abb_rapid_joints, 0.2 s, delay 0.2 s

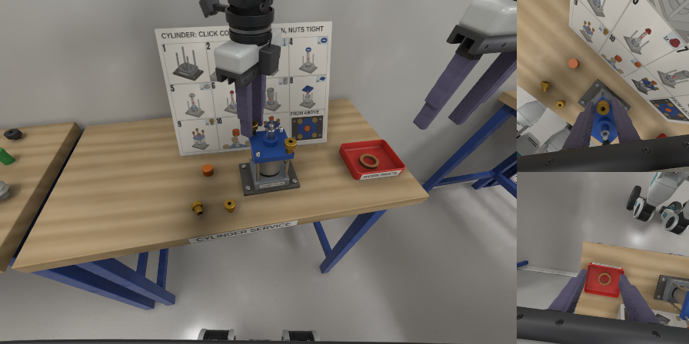R joints 123 54 -105 91 -71 102 -154, 463 -322 199, 0 0 -100, -19 98 0, 62. L joints 116 6 -110 68 -59 86 116, 511 17 143, 0 1 -100, 86 -50 0, 33. Torso joints 281. Base. Head 0 50. Camera 147 1 425, 64 1 -77, 1 -100 0
T_ROB_R: MoveAbsJ [123.4,54.3,-105.2,91.5,-70.5,101.8,-154.4], vmax, fine, tool0;
T_ROB_R: g_MoveTo 62.2;
T_ROB_L: MoveAbsJ [116.3,6.1,-110.2,68.3,-59.5,85.5,116.1], vmax, fine, tool0;
T_ROB_L: g_MoveTo 33.5;
Set_torso [280.9];
Set_base [0.0,0.0,0.0];
Set_head [0.5,50.3];

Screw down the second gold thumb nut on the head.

T_ROB_L: MoveAbsJ [116.3,6.2,-110.0,68.5,-59.6,85.5,115.4], vmax, fine, tool0;
T_ROB_L: g_MoveTo 0.5;
Set_base [-0.1,0.0,0.0];
